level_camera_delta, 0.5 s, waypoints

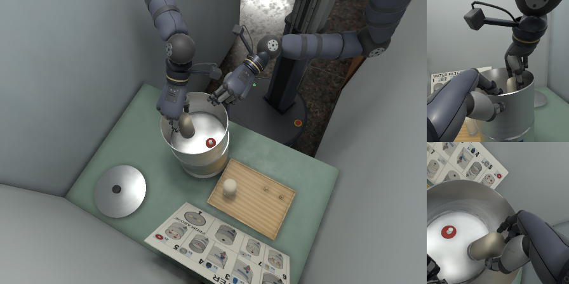R -141 703 334, -1 100 0, -38 0 -93, 35, tips 15 12 125, 15 81 125, 7 43 72, -10 41 61, -22 40 56. L -42 692 398, -69 70 -20, 24 48 84, 0, tips 15 -39 124, 23 -54 126, 6 -53 125, -10 -43 56, -22 -42 51. Base. Camera 995, -6 94 34, 100 6 0

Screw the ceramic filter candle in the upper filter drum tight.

R504500499500418499499t500500500i500500500m500500503r500500504l501499503 L501501499499500500499t505476490i496519492m499507496r500500500l500500500 B500500500
